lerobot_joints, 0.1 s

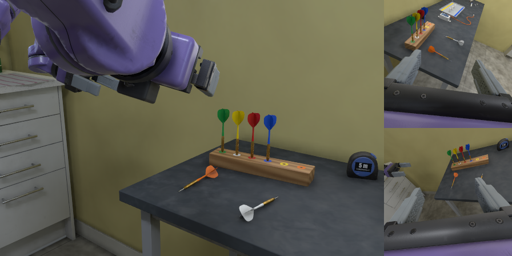R joints 142 42 44 136 123 -12 12, 409 41 326, 31 90 -30, 89 -38 -23, 94. L joints 146 34 -79 115 127 -133 70, 274 531 230, 83 -46 -31, -46 -89 7, 94. Torso joints 733. Camera 376 -428 384, 12 96 -27, 99 -12 0
{"right_j1.pos": 141.7, "right_j2.pos": 42.3, "right_j3.pos": 44.4, "right_j4.pos": 135.7, "right_j5.pos": 122.6, "right_j6.pos": -12.0, "right_j7.pos": 11.7, "right_grip.pos": 100, "left_j1.pos": 145.6, "left_j2.pos": 33.8, "left_j3.pos": -78.9, "left_j4.pos": 114.9, "left_j5.pos": 126.6, "left_j6.pos": -132.9, "left_j7.pos": 70.3, "left_grip.pos": 100, "t1.pos": 732.7}

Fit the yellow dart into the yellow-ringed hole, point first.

{"right_j1.pos": 141.7, "right_j2.pos": 42.4, "right_j3.pos": 44.5, "right_j4.pos": 135.7, "right_j5.pos": 122.5, "right_j6.pos": -11.8, "right_j7.pos": 11.7, "right_grip.pos": 100, "left_j1.pos": 145.5, "left_j2.pos": 31.7, "left_j3.pos": -73.1, "left_j4.pos": 116.0, "left_j5.pos": 121.2, "left_j6.pos": -120.3, "left_j7.pos": 75.8, "left_grip.pos": 100, "t1.pos": 731.9}
